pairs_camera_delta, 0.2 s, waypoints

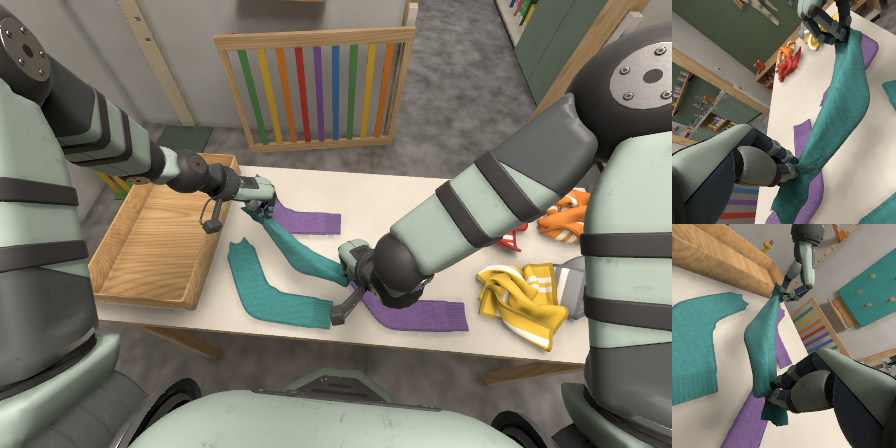R 28 95 586, -1 53 85, -39 -78 48, 0, tips 12 32 105, 18 41 105, 2 41 105, -11 38 102. L -152 -23 657, 0 52 86, -89 40 -24, 0, tips 11 -34 105, 18 -43 106, 3 -42 106, -11 -38 103. Base. Head 5 58. Camera 685, 0 -53 -85

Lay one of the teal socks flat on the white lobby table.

R: position x=-74 y=+44 z=-22 rotation rx=-0.1 ry=+0.6 rz=+0.6 grip=+1 thumb thumb_x=+5 thumb_y=+34 thumb_z=-18 index index_x=-3 index_y=-20 index_z=-11 middle middle_x=+3 middle_y=-8 middle_z=-4 ring ring_x=+0 ring_y=+1 ring_z=+0 | L: position x=-72 y=+40 z=-21 rotation rx=+0.0 ry=+0.7 rz=+0.7 grip=+1 thumb thumb_x=+5 thumb_y=-32 thumb_z=-17 index index_x=-3 index_y=+20 index_z=-10 middle middle_x=+1 middle_y=+9 middle_z=-5 ring ring_x=+0 ring_y=+0 ring_z=+0 | base forward=+0 left=-1 turn_left=+0.0
